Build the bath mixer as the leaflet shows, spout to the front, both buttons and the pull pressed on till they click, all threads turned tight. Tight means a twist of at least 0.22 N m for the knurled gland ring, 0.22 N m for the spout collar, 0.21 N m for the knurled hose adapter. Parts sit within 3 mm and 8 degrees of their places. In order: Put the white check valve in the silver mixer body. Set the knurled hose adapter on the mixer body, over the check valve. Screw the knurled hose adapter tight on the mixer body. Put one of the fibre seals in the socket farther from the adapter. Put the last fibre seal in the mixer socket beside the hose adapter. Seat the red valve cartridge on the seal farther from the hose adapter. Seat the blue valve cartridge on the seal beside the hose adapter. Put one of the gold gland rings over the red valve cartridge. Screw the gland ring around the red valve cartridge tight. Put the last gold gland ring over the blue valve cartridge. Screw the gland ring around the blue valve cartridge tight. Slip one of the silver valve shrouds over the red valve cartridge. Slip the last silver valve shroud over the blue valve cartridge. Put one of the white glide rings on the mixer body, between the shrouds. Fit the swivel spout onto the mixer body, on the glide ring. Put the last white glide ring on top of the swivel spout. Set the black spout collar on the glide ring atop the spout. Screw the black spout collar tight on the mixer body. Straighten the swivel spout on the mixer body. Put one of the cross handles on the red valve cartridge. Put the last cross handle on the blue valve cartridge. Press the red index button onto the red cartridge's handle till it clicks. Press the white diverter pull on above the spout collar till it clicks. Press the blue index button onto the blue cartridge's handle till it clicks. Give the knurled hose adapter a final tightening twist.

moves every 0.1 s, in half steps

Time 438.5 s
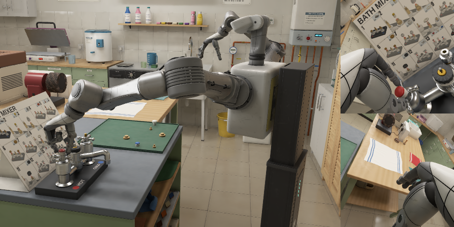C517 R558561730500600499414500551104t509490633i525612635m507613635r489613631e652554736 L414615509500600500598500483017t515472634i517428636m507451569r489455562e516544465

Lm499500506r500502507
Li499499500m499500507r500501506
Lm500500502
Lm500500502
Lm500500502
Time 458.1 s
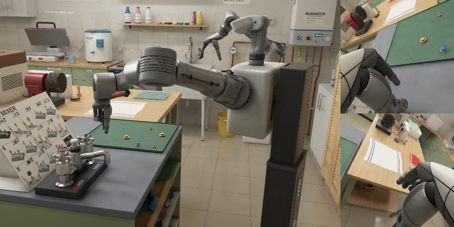C517 R558561730500600499414500551104t509490633i525612635m507613635r489613631e652554736 L440616570501600499532499405017t515473634i516426636m507453580r489457572e496538479

L552538585501568498500
L550538587503566499500
L550540587503566499500e428506585
L550540584501566498500e428512592
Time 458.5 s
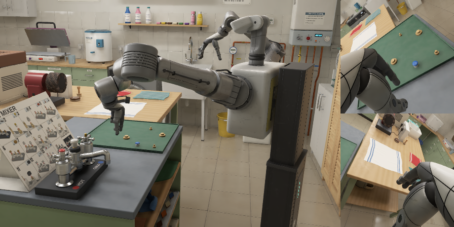C517 R558561730500600499414500551104t509490633i525612635m507613635r489613631e652554736 L450625589501600499483499401017t515473634i516426636m507453580r489457572e481538495

L552538585501566498500e430526596
L552538585502566501500e436534599
L550536584502566501500e442538603
L542532570502556501500e454536596
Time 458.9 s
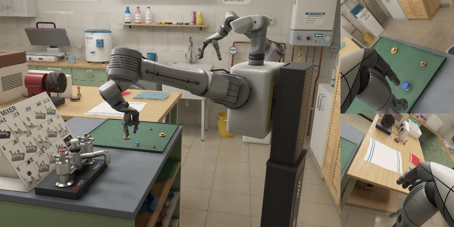C517 R558561730500600499414500551104t509490633i525612635m507613635r489613631e652554736 L461633607500600499438500421017t515473634i516426636m507453580r489457572e468544516

L533528553501542498500e468532576
L520518529501524498500
L508506510502510501500
hold
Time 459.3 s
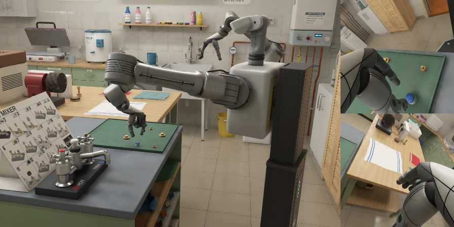C517 R558561730500600499414500551104t509490633i525612635m507613635r489613631e652554736 L466637615501600500423500436017t515473634i516426636m507453580r489457572e464548527

L500498496
hold
hold
hold
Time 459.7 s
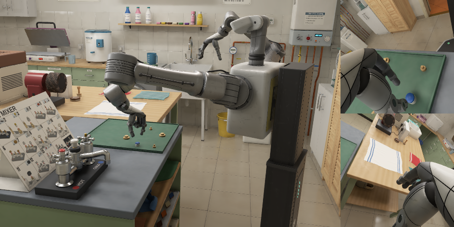C517 R558561730500600499414500551104t509490633i525612635m507613635r489613631e652554736 L466637615500600500423500436017t515473634i516426636m507453580r489457572e464548526

L498500496
hold
hold
hold
L502520497
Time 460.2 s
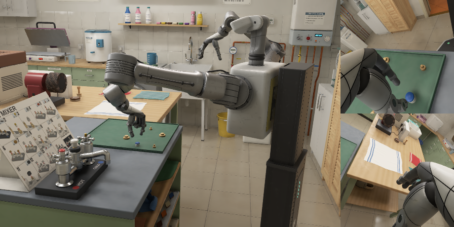C517 R558561730500600499414500551104t509490633i525612635m507613635r489613631e652554736 L465638615500600500423500436017t515473634i516426636m507453580r489457572e463548526

L503540495
L503546495
L502538497500498500500
L501530498e496512511
